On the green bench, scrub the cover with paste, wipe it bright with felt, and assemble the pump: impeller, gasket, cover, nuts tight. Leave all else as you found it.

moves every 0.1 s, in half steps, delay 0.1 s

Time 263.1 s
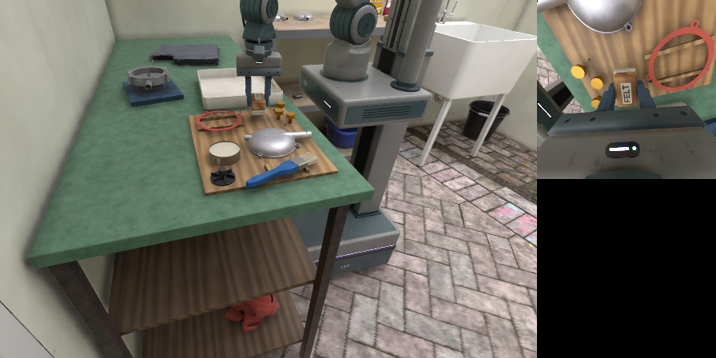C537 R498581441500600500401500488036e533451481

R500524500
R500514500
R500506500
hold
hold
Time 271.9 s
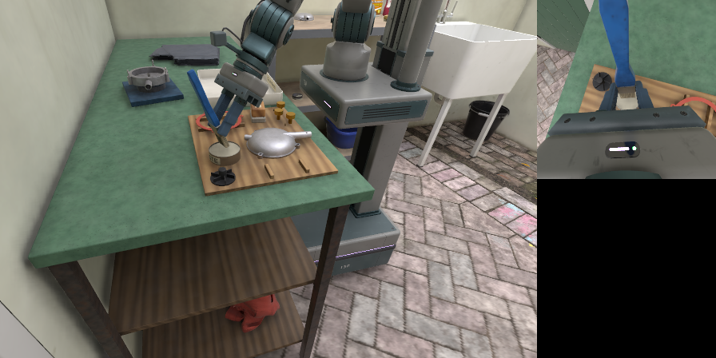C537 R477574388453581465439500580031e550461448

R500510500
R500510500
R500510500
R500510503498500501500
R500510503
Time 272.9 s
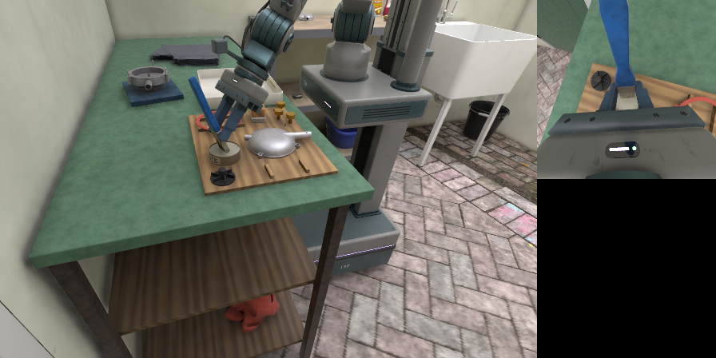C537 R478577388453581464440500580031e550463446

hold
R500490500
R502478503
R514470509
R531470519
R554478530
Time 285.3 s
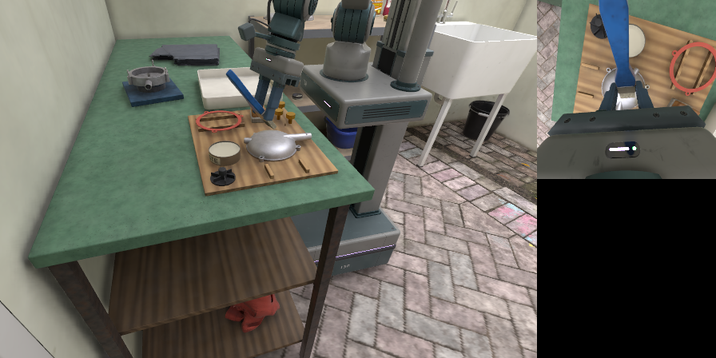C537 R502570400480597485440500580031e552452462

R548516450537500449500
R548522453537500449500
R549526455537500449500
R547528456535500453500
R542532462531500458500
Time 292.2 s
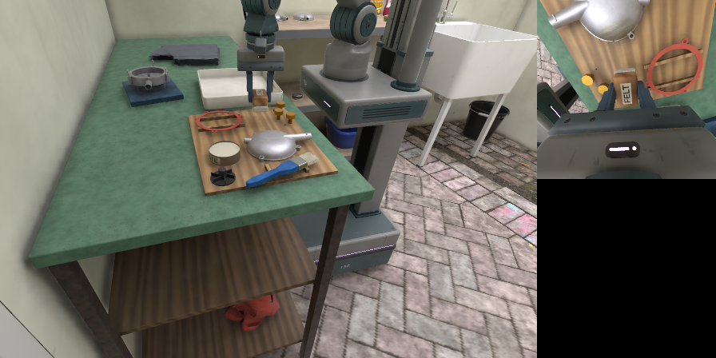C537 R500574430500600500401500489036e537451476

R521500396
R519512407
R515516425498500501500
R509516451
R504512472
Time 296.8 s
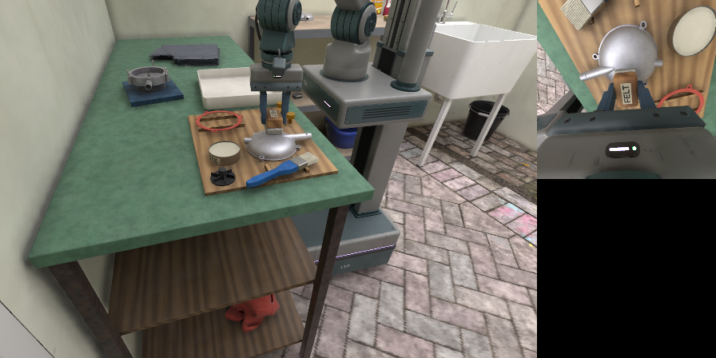C537 R509579411499600500401499489036e537456465

R460502499
R459502488
R485502469
R510502453
R520502446
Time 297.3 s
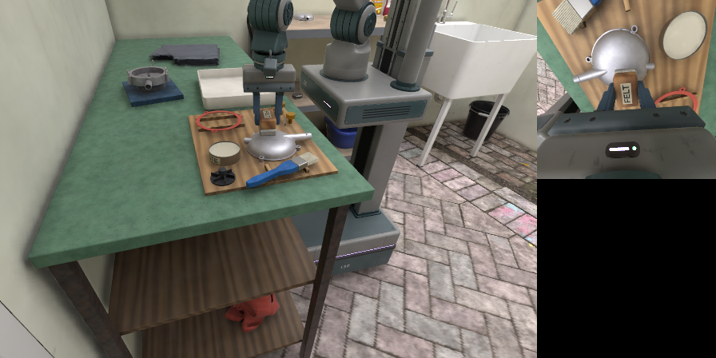C537 R505579407500600500401500489036e534458462

R517502458
R511502477
R503502493
hold
hold
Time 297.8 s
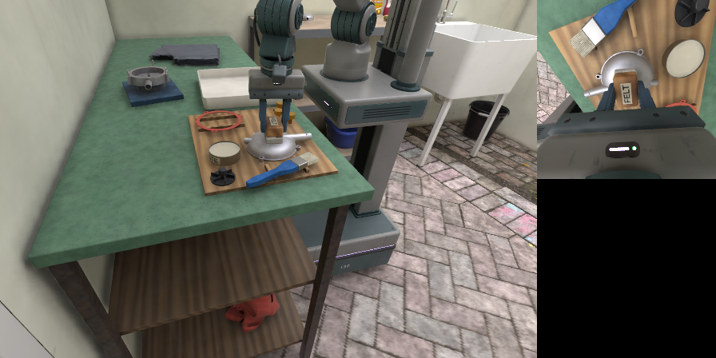C537 R508579401500600500401500489036e535460459

R499500498
R499498498
R498492501
R497486507
R495480524
R490478547
R482478574
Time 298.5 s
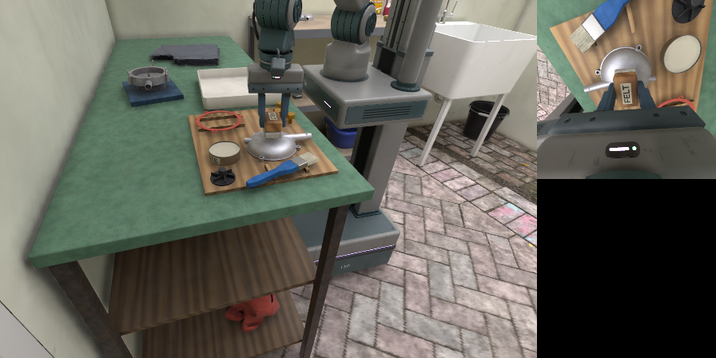C537 R507576404500600500401500489036e535458461

R477482598
R472492612
R473504616
R476518606
R480528588
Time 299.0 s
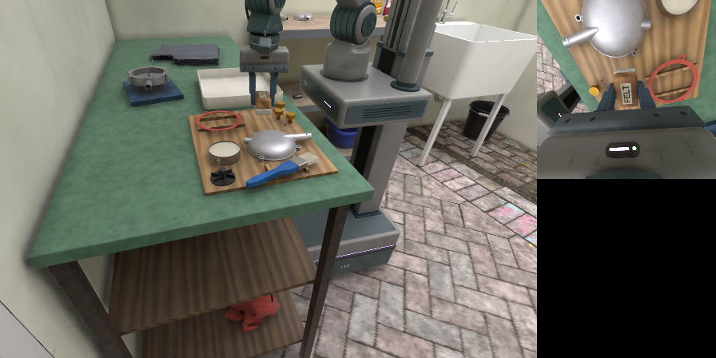C537 R501574430500600500401500489036e537451476

R486536562
R491540539
R494538519
R496534505
R500524500
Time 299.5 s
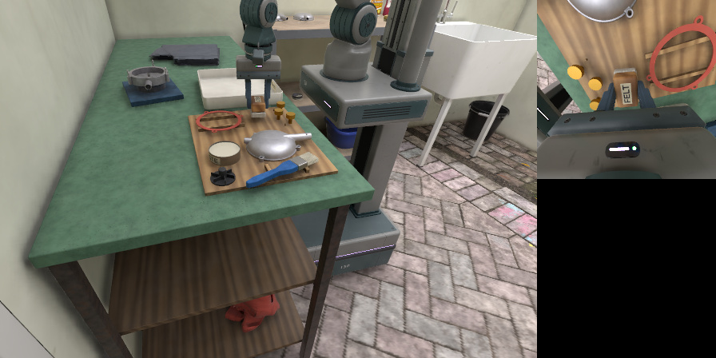C537 R498583442500600500401500489036e533452479

R502516499
hold
R500502500
hold
hold
R500500500500500500516
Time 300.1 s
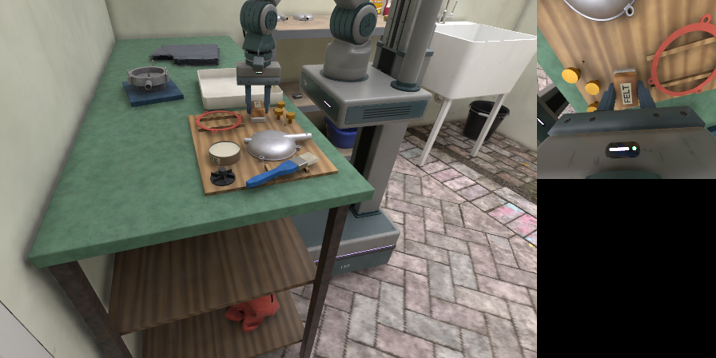C537 R498586441500600500401500489036e531454477

hold
hold
hold
R500498500
R500492500
R499484498
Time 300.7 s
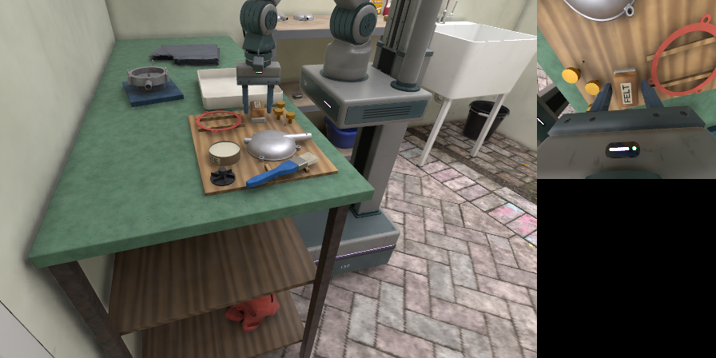C537 R498586441500600500401500489052e531454477

R499472496
R497464482
R492460461
R484466433
R479474406
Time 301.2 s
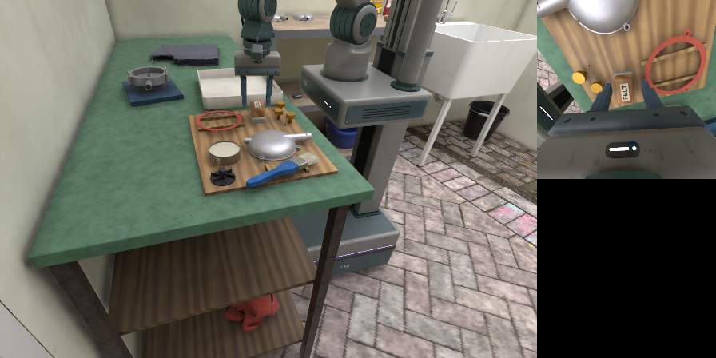C537 R497578436500600500401500489052e534452478

R475486387499502498478
R473496377
R472504372500502500500
R471508371
R472512372
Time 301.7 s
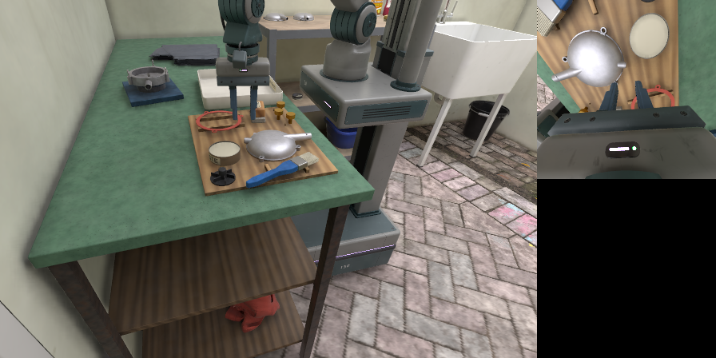C537 R490576406500600500400500490030e528460465

R472518372498502501500
R475520380
R477522393e487576428
R480518418
R487514445
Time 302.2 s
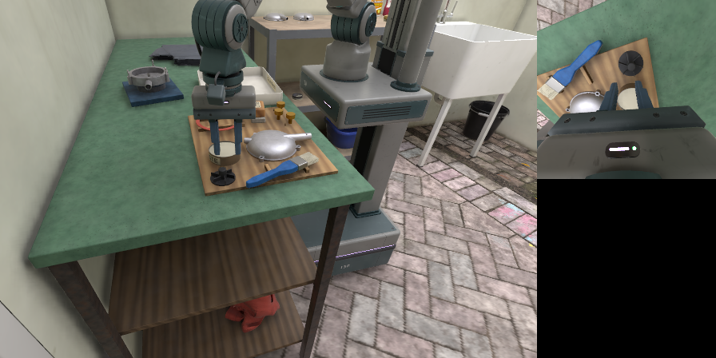C537 R484580376500600500400501491030e522478445

R493506470
R496502488
hold
hold
hold
R498504501
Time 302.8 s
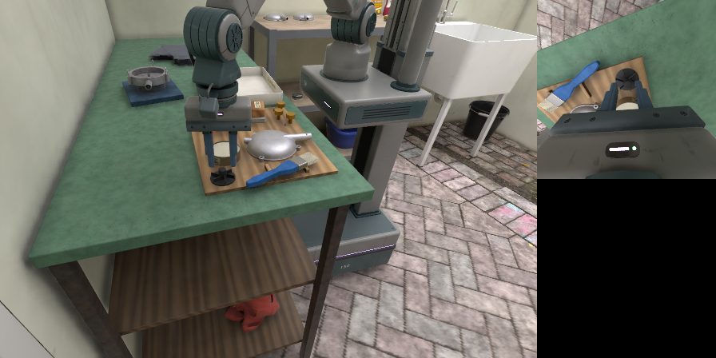C537 R482582370500600500400500491030e521485439

R498510501
R498520501501502502500
R500524503
R500522503
R498516501
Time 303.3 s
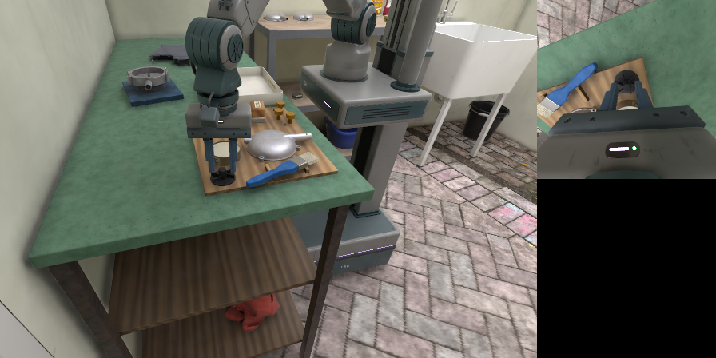C537 R482586370500600500400500492030e521487438

R498510501
R500504500
hold
R500498500500500500469
hold
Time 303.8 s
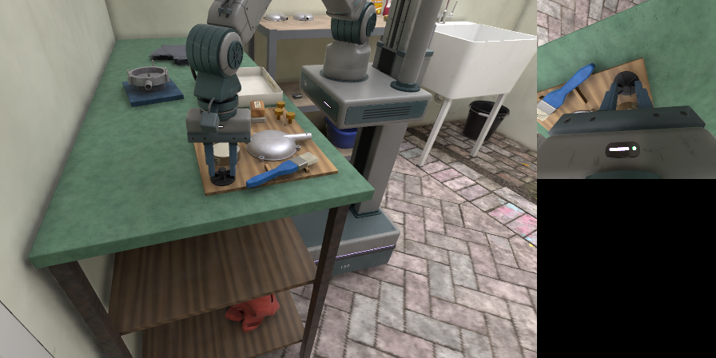C537 R482588370500600500400500492029e520488438

hold
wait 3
R500494500
R498486501
R498474504
R495466511
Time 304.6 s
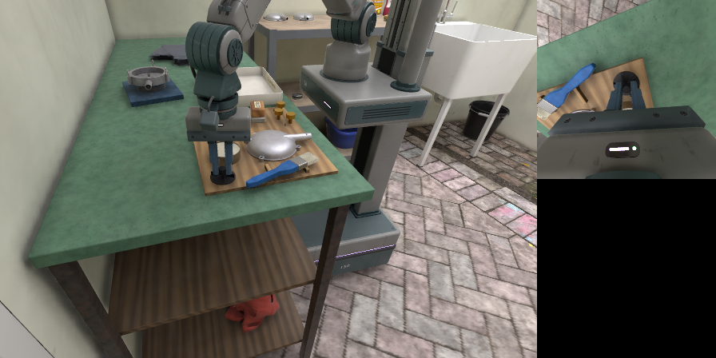C537 R482586370500600500400500492014e520487438

R486458528
R472454547
R454456573
R442462594
R435470608
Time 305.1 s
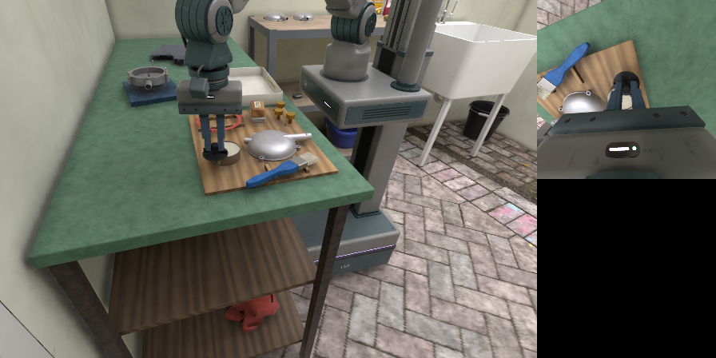C537 R476576379499600500400499492014e519479446

R433474612502500499500
R432478614
R432480614
R430480615
R432480614
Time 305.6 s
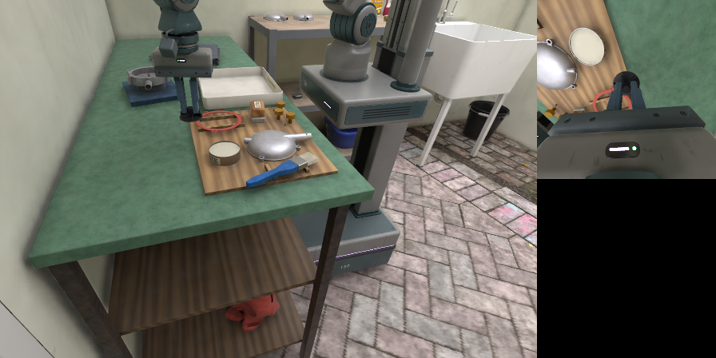C537 R457569411500600500400500492014e513469466

R432480614
R433480615
R431480616
R432480614
R432482614
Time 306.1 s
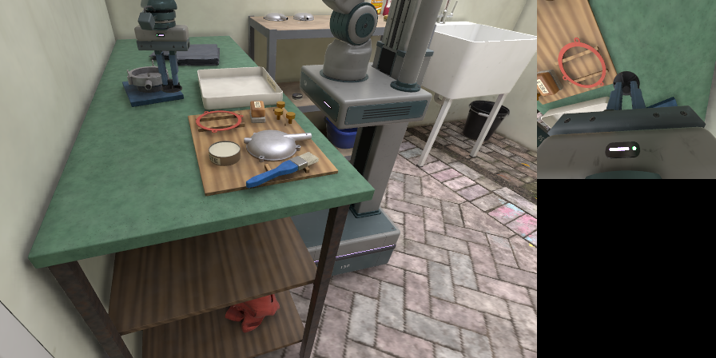C537 R441564437500600500400500492014e509467478

R432484614
R432488614
R432494614
R432502614
R435508611
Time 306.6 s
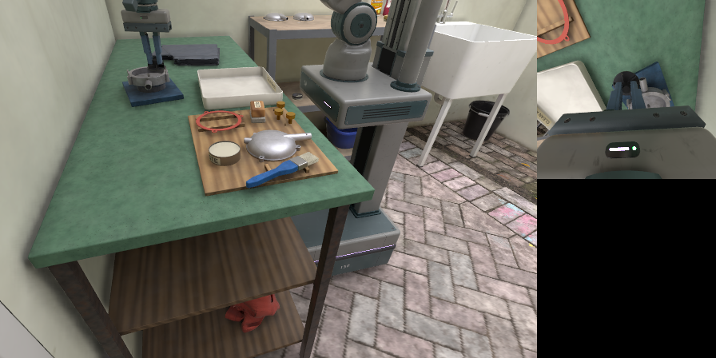C537 R423561466500600500400500492014e501471491

R443516595
R453520576502502499500
R469520549
R484516529
R494508512
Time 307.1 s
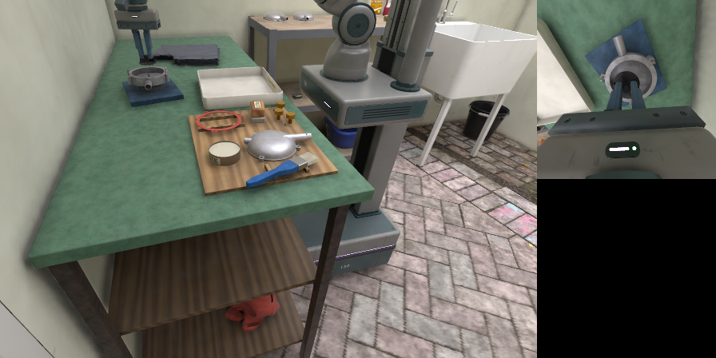C537 R409565489500600500400500493014e492481501

hold
hold
hold
R502500499
R500504500
R498508501
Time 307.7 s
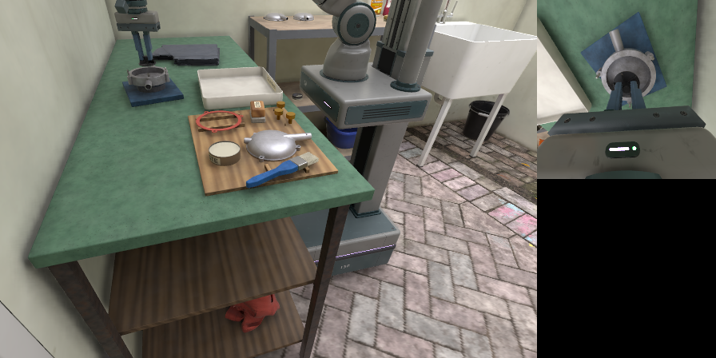C537 R409566490500600500400500493014e492481501

R497512502
R498512501
R498512501
R498512501498498501500
R497512502
